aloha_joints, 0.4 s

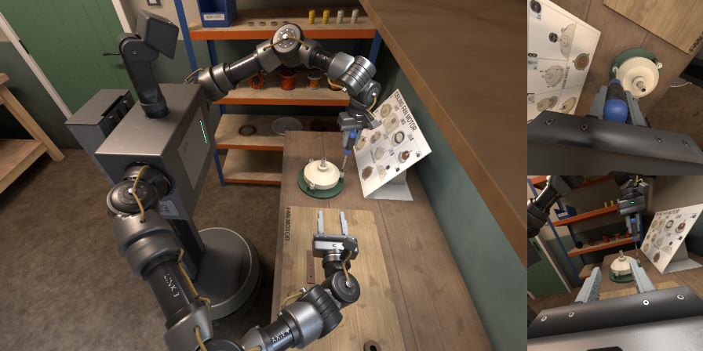R joints 73 53 -91 95 0 48 -108, 551 -149 1011, 0 100 -1, 100 0 0, 50. L joints 118 6 -130 62 -71 41 -116, 645 177 1025, 0 0 -100, -98 -20 0, 29. Torso joints 682. Base. Camera 421 -573 1628, -10 68 -73, 99 10 -4
[2.061, 0.109, -2.263, 1.086, -1.239, 0.716, -2.020, 0.26, 1.267, 0.917, -1.581, 1.653, 0.000, 0.835, -1.883, 0.46, 0.682, 0.000, 0.000, 0.000]

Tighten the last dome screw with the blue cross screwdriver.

[2.048, 0.117, -2.214, 1.070, -1.293, 0.687, -1.119, 0.00, 1.268, 0.918, -1.581, 1.655, 0.000, 0.834, -1.882, 0.46, 0.681, 0.000, 0.000, 0.000]
